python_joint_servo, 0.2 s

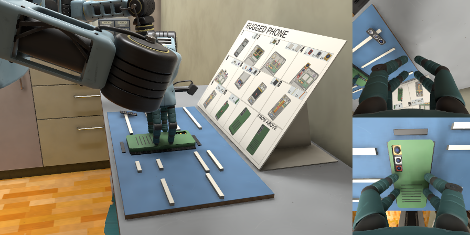R joints 69 17 -85 95 -110 90 -13, 418 2 42, 0 0 -100, 1 -100 0, 50, tips 18 -33 131, 19 33 131, -19 33 131, -19 -33 131. L joints 48 70 -49 116 -103 89 101, 446 296 116, 12 -7 -99, 50 87 -1, 12, tips 19 14 131, 19 -14 131, -19 -14 131, -19 14 131. Torso joints 758. Base. Camera 264 -749 384, 23 90 -36, 97 -24 2
right.servo_j([1.206, 0.302, -1.488, 1.666, -1.918, 1.570, -0.228])
right.gripper.move(0.050)
right.move_thumb(0.018, -0.033, 0.131)
right.move_index(0.019, 0.033, 0.131)
right.move_middle(-0.019, 0.033, 0.131)
right.move_ring(-0.019, -0.033, 0.131)
left.servo_j([0.845, 1.218, -0.852, 2.022, -1.793, 1.551, 1.756])
left.gripper.move(0.012)
left.move_thumb(0.019, 0.014, 0.131)
left.move_index(0.019, -0.014, 0.131)
left.move_middle(-0.019, -0.014, 0.131)
left.move_ring(-0.019, 0.014, 0.131)
torso.move(0.758)
base.move(0.000, 0.000, 0.000)

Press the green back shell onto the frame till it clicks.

right.servo_j([1.199, 0.297, -1.495, 1.655, -1.926, 1.560, -0.230])
right.move_thumb(0.018, -0.033, 0.130)
right.move_index(0.019, 0.033, 0.132)
right.move_middle(-0.019, 0.033, 0.132)
right.move_ring(-0.019, -0.033, 0.132)
